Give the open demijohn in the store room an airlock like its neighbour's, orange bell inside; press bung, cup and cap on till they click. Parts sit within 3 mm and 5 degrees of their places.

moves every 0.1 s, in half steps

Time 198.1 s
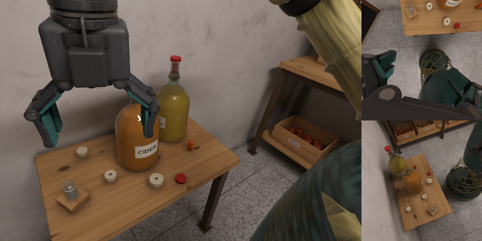C535 R477547309499600499596501526112e570496385

R500500500500500500460
R497510508500500500460
R492524521502500499460
R487540535502502499474
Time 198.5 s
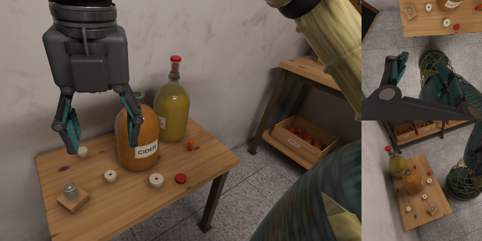C535 R476550311500600500596500526071e570498386

R483556543500506500500
R480570551500512500500
R477578559500516500500
R476582562500520500500
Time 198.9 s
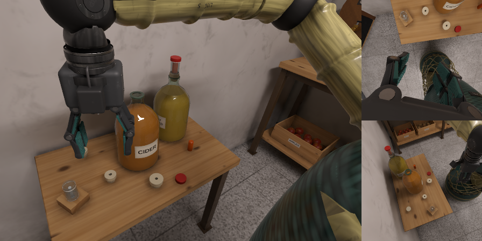C535 R471567324500600499599500517068e570505391

R478582561501522502500
R478584561501524502500
R478584561501526502500
R476584562503528501500
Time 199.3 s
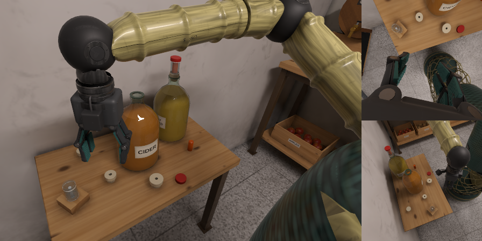C535 R466585337500600499600500498068e570513395

R476582562503530501500
R476582562500530500500
R476584562501530502500
R476584562501528502500
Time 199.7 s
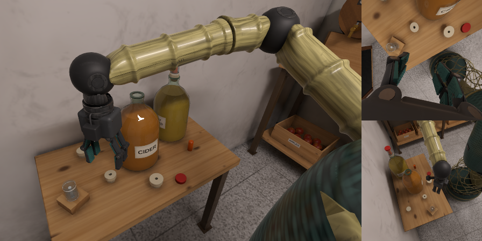C535 R462602349500600500598499479068e568522398

R477582559501526502500
R477584559501526502500
R477584559503524501500
R475584560503522501500
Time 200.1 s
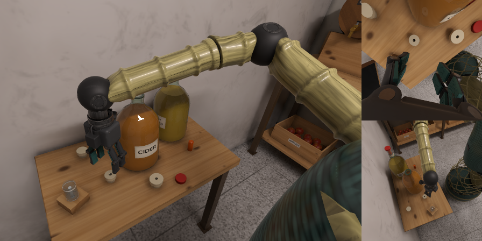C535 R456622363501600500591499459068e566532401

R475584560501518502500
R477580555501514502500
R481574549501508502500
R486560535501504502500
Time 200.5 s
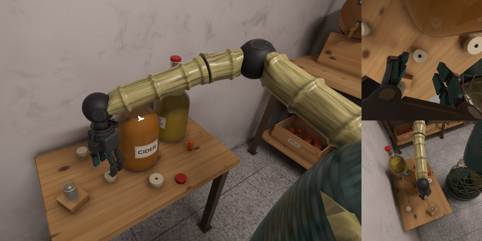C535 R451640375500600499587499451068e562543402

R491544524
R495526513
R497514503
hold
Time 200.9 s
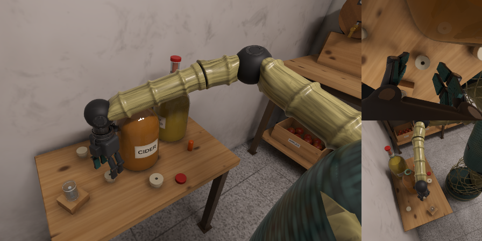C535 R450645377500600500587500450068e561548402

R500500500
hold
R500500500
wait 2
R500502500
R502520499
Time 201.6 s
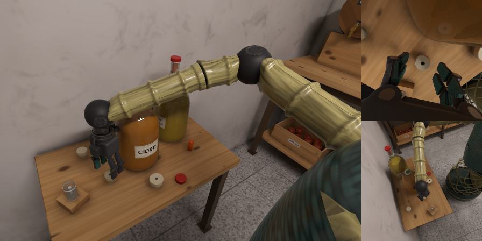C535 R450645377500600500587500450068e561548402

R504538498
R504536498
R503522501
R502512499
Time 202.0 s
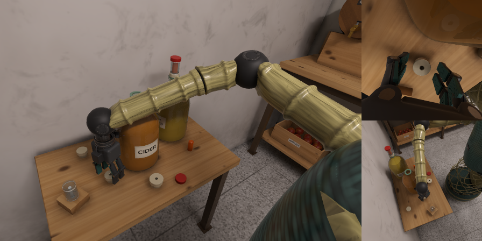C535 R451652377500600500587500450068e560552403

hold
hold
hold
R500500500
R500500500500500500460
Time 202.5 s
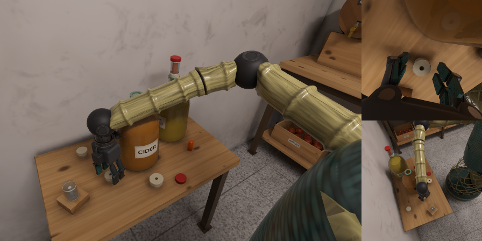C535 R451653377500600500587500450068e560552403

R500500500500500500460
R500500500500500500460
R500500500500500500460
R500498500500500500490
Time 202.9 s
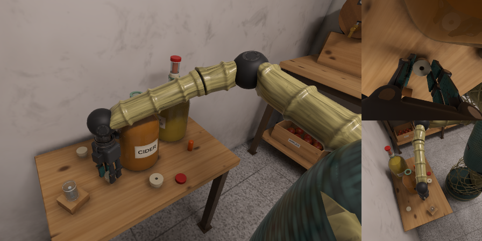C535 R451653377500600500587500450039e560552403

R500486500500500500490
R499468498500500500490
R497444493
R496426486
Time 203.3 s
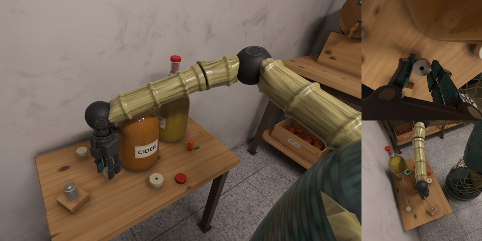C535 R451644376500600500587500450039e561548402

R497410488
R499400494
R503394503
R507396506
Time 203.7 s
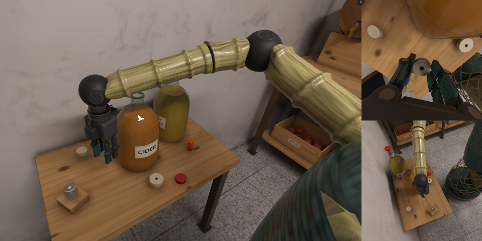C535 R451622375499600500587501450039e564537401

R508396512
R510396517
R515398522
R516400526
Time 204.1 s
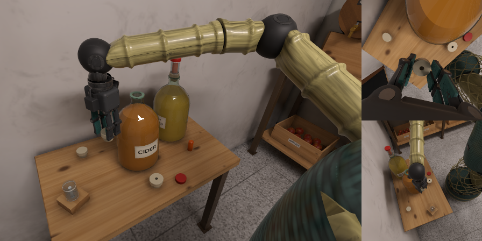C535 R453600379499600500587501450039e570526401

R518400529
R522404534
R528408542
R532414549
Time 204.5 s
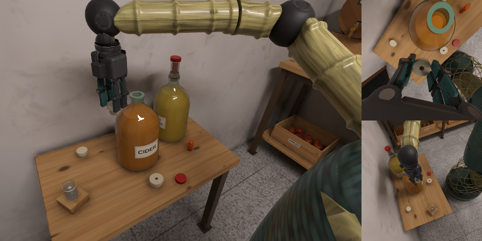C535 R459579388499600500587501450039e577517400

R536426558
R540440567
R544466570
R541492565
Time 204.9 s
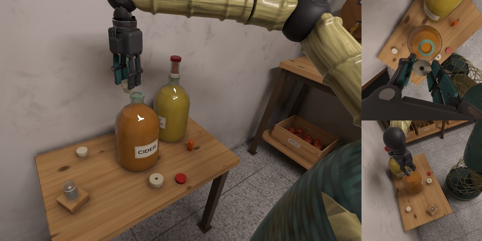C535 R468569402499600500587500450039e586513402

R532512549
R519520531
R509518514
R502510504
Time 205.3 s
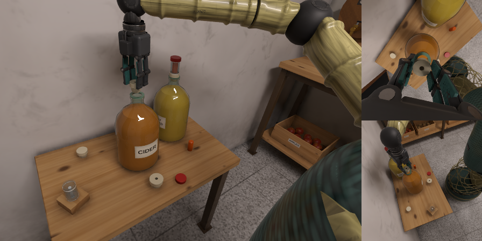C535 R471572408500600500587500450039e591516405

hold
hold
hold
R502506499
R504514500
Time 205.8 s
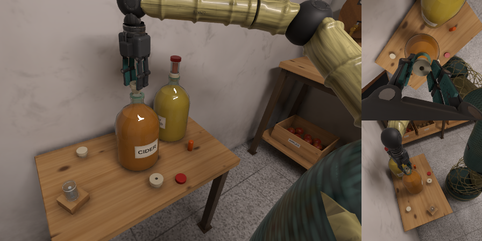C535 R471573408500600500587500450039e591516405

R503518503
R503518501
R499518498
R499518498
